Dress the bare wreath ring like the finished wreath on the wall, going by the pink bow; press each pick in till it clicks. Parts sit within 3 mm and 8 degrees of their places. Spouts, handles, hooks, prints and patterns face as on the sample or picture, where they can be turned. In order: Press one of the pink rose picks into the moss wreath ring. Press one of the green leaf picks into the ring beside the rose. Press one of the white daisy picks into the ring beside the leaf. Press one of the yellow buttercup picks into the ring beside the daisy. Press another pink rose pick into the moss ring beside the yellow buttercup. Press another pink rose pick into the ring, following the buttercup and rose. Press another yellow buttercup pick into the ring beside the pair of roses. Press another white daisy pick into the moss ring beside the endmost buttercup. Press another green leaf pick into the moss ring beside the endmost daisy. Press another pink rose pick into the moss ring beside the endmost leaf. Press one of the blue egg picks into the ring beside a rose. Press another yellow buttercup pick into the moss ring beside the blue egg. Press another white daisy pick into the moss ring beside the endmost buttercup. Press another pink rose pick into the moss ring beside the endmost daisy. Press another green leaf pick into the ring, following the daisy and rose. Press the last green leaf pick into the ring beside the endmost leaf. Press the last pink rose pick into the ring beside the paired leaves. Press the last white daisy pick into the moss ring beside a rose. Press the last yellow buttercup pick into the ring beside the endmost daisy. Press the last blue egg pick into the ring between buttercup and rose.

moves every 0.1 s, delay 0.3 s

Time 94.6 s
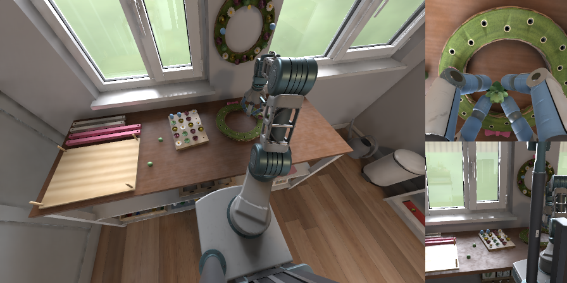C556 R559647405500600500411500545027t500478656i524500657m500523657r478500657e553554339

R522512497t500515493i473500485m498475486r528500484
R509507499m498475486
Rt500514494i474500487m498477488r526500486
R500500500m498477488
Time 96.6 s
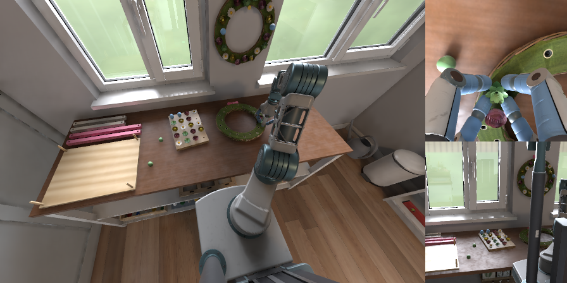C556 R580667404500600501411500545026t500478656i523500657m500523656r478500657e564561347

R500512499
R500504500
R500496500
R500494500
Rt500518490i468500481m500471483r532500480
Rt500519490i467500480m500469482r533500480
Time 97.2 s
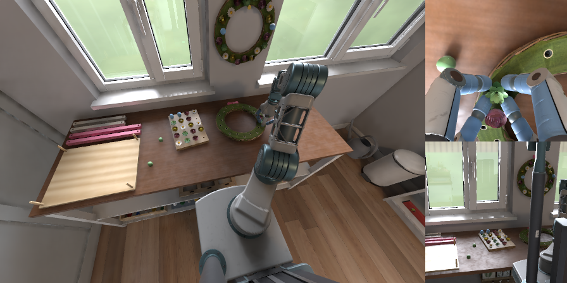C556 R579666403500600500411500545026t500478656i523500657m500523656r478500657e563561346

Rt500521489i465500478m500468480r535500478
Rt500516492i473500485m500475486r527500485
R500500500t500505498i490500496m500491496r510500496
R500502500t500499500i501500500m500501500r499500500
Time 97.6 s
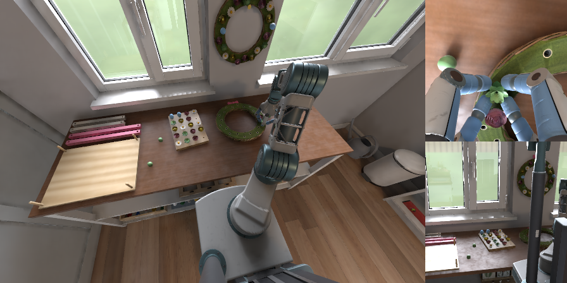C556 R579666403500600500411500545026t500478656i523500657m500523656r478500657e563560345

R500496500t500497500i503500500m500503500r497500500
R499487500t500495500i505500500m500505500r495500500
R496477499t500483500i516500499m500516500r482500499
R490472499t500485501i515500500
R475474500t500490501i510500500m500510501r488500500
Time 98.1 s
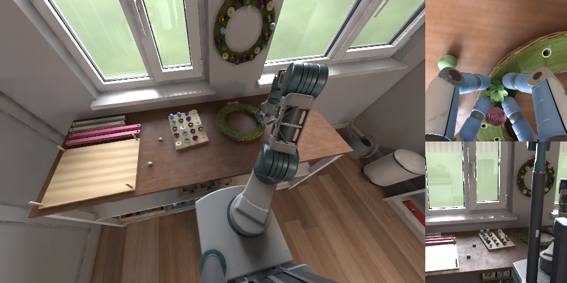C556 R579664403500600500411500545034t500474656i527500657m500527657r475500658e563560344

R460481500r496500500
R451491499
R449497499
R449500499e479497499
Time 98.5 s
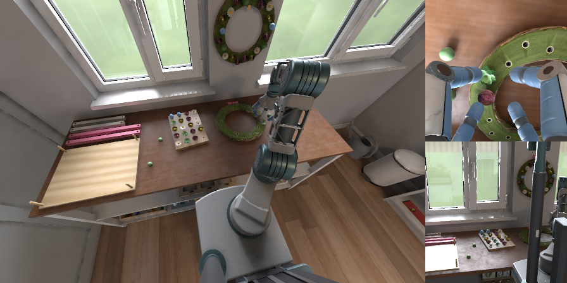C556 R572654403500600500411500545061t500460657i540500657m500540657r459500657e559556341

R448500500e479498500
R449500499e478499501
R448500500
R448500499
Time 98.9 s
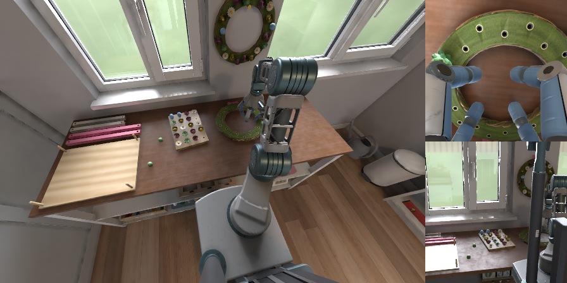C556 R548653403500600500411500546062t500460658i540500657m500540658r459500657e547554339

R449500499500499500500
R449500499
R449500500
R448500500
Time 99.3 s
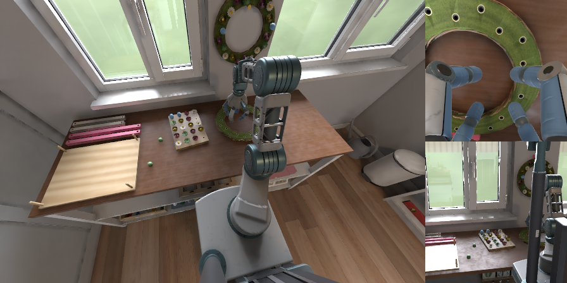C556 R525652403500600500411500545062t500460658i540500657m500540658r459500657e536553340

R449501499
R449500499
R449500500
R449502500
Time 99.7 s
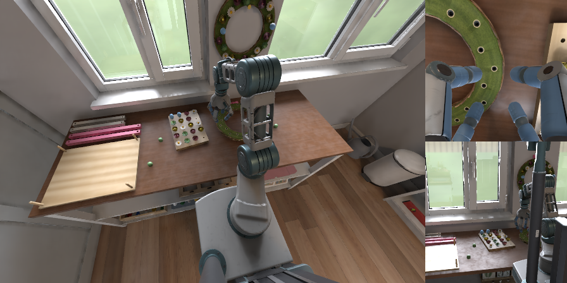C556 R503653403501600500411501545062t500460658i540500657m500540658r459500657e524555342

R451505499
R464508499500499501500
R478509500
R491506501
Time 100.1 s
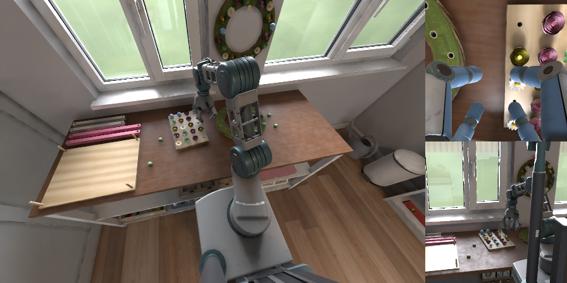C556 R482653403501600500411501545062t500460658i540500657m500540658r459500657e512558345

hold
hold
hold
hold
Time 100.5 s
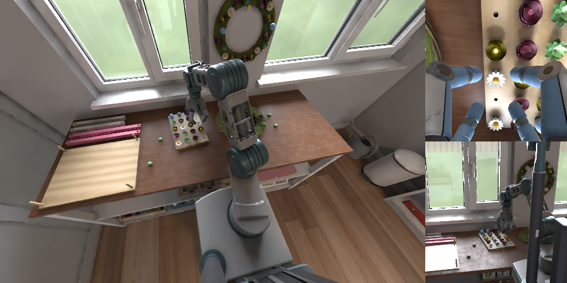C556 R476656403500600500410500544062t500460658i540500657m500540658r459500657e508560347

R500513500t500505500i495500500m500494500r505500500
R500525500
R500526500t500505500i495500500m500494500r505500500
R500519499t500505500i495500500m500494500r505500500
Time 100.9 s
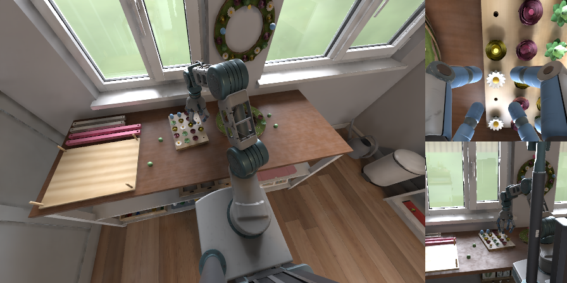C556 R476658403500600500410500544060t500461658i540500657m500540658r460500657e508560347

R500511500t500505500i495500500m500494500r505500500
R500506500t500505500i495500500m500494500r505500500
Rt500505500i495500500m500494500r505500500
Rt500505500i495500500m500494500r505500500
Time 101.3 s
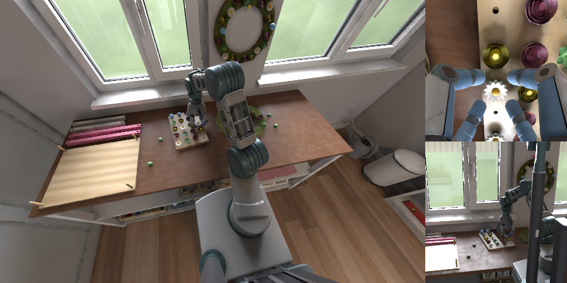C556 R476667403500600500410500544045t500468658i533500657m500532658r467500657e506563350

Rt500505500i495500500m500494500r505500500
Rt500505500i495500500m500494500r505500500
Rt500505500i495500500m500494500r505500500
Rt500500499i495500500m500499499r501500500
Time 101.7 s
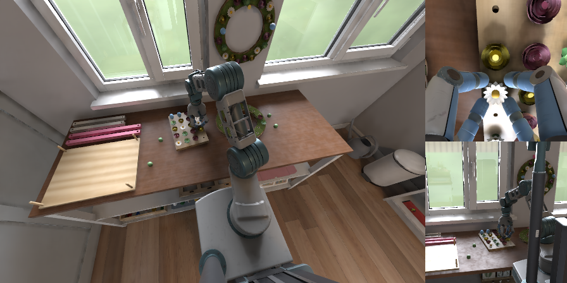C556 R476667403500600500410500544034t500473658i528500657m500526658r472500657e506563350

Ri495500500
Rt500507498i494500498m500490496r508500497
Rt500516494i483500491m500477489r521500490
Rt500520491i476500486m500471485r528500485
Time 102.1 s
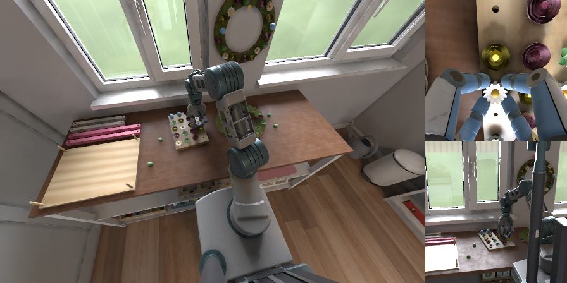C556 R476667403500600500410500544031t500474658i523500658m500524658r474500658e506563350

Rt500518491r526500486
Rr525500487
hold
hold
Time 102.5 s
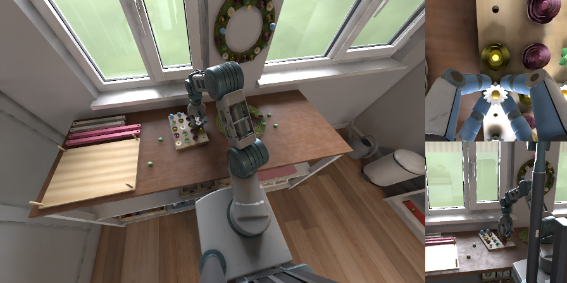C556 R476667403500600500410500544026t500477657i522500657m500522658r476500657e506563350

Rt500508497i486500492m500483490r514500492
Rt500482507i519500507m500520506r481500507
R501498500t500475506i531500507m500531506r470500507
R501496500t500471505i530500506m500531505r471500506
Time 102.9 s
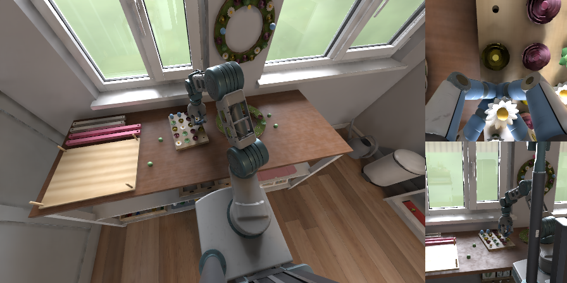C556 R476667403500600500410500544000t500491651i509500651m500508652r491500650e506563350

R500493500
R500490500
R500485500i503500500
R500480500
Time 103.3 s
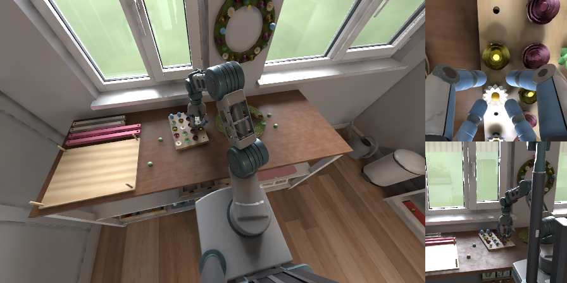C556 R476666403500600500410500544052t500464657i535500657m500535657r465500657e506563350

R500480500
R500485500
R500492500
hold
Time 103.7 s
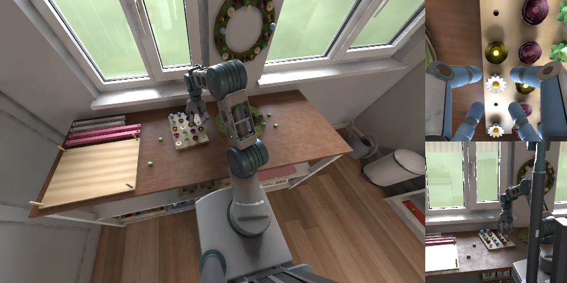C556 R476658403500600500410500544062t500460658i540500658m500540658r460500658e508560347

hold
R500513500t500505500i495500500m500495500r506500500
R500525500
R500526500t500505500i495500500m500495500r506500500
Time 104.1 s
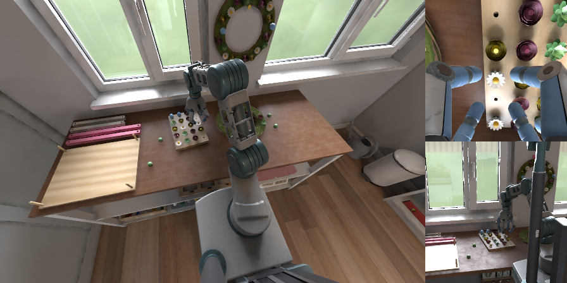C556 R476656403500600500410500544062t500460658i540500658m500540658r460500658e508560346

R500519500t500505500i495500500m500495500r506500500
R500511500t500505500i495500500m500495500r506500500
R500506500t500505500i495500500m500495500r506500500
Rt500505500i495500500m500495500r506500500
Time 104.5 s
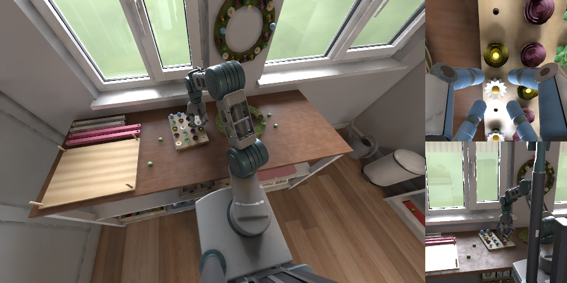C556 R476665403500600500410500544050t500466658i535500657m500535657r467500658e506563350

Rt500505500i495500500m500495500r506500500
Rt500505500i495500500m500495500r506500500
Rt500505500i495500500m500495500r506500500
Rt500505500i495500500m500495500r506500500
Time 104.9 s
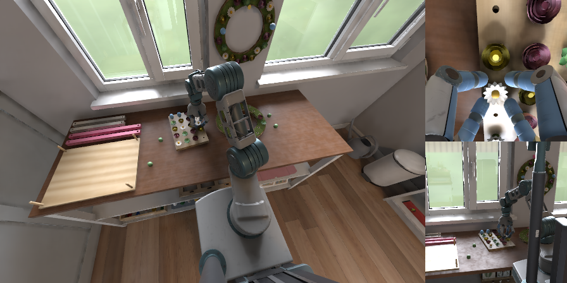C556 R476667403500600500410500544038t500472658i529500657m500529657r474500658e506563350

Rt500505500i499500500m500495500r500500499
Rt500505498i492500497m500492497r510500496
Rt500513493i479500489m500479489r523500488
Rt500520488i469500481m500469481r533500480
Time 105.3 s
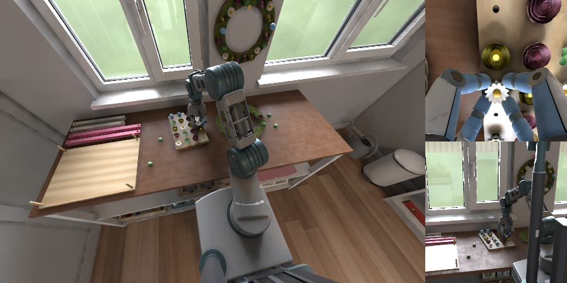C556 R476667403500600500410500544030t500476658i526500658m500525658r476500659e506563350

Rt500516491i475500486m500475486r527500485
Rt500515492i476500487
Rm500476487
hold
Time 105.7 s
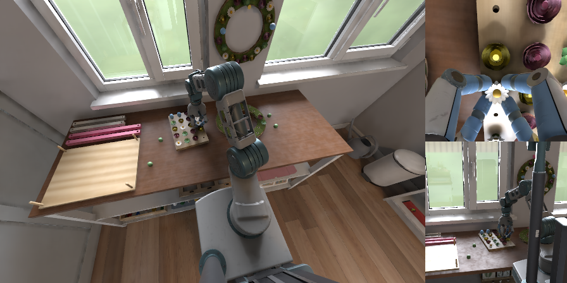C556 R476667403500600500410500544027t500478657i524500657m500524657r478500658e506563350

hold
R500489500
R501477500
R506467499
R513463499500499500500
R527466499500497500500t500516492i474500486m500474485r528500484
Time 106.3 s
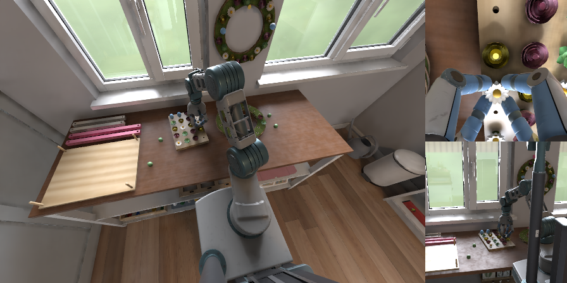C556 R476662403500600500410500544027t500478657i524500657m500524657r478500658e507561348

R540474498500495500500t500518491i471500484m500471483r531500482
R549485496500495500500t500520489i468500481m500468480r534500479
R552494496500495499500t500521488i467500479m500467478r535500477
R552498496499494499500
